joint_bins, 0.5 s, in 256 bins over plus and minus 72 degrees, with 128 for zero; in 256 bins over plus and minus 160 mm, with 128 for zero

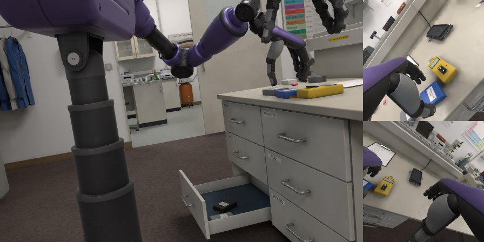R joints 98 6 -87 107 -123 98 -82, 652 118 858, 0 0 -100, 100 0 0, 168, tips 26 -18 216, 37 182 218, 7 183 219, -22 184 213, -49 181 180. L joints 36 49 -31 124 28 -96 43, 702 454 700, -2 18 -98, -100 -10 0, 99, tips 27 -19 218, 37 -144 219, 7 -145 219, -22 -145 213, -48 -150 191. Torso joints 393. Camera 330 -869 780, -7 99 -15, 99 5 -14

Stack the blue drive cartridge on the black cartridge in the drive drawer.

128 128 128 128 128 128 128 255 128 128 128 128 128 128 128 128 128 128 128 128 128 128 128 125 128 127 127 125 131 129 151 128 128 128 128 128 128 128 128 128 128 128 128 128 128 128 128
